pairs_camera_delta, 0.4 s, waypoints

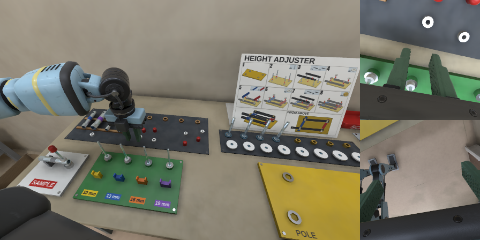R 533 149 51, 0 73 68, 95 21 -23, 110. L -167 63 503, 0 74 67, 99 9 -9, 28. Base. Head 18 43. Camera 1242, 0 -74 -68

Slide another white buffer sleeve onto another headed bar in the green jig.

R: position x=+0 y=+0 z=+0 | L: position x=+7 y=-15 z=+41 rotation rx=+0.5 ry=+0.0 rz=+0.0 | base forward=+0 left=+0 turn_left=+0.0 | head pan=-0.2 tilt=+0.0
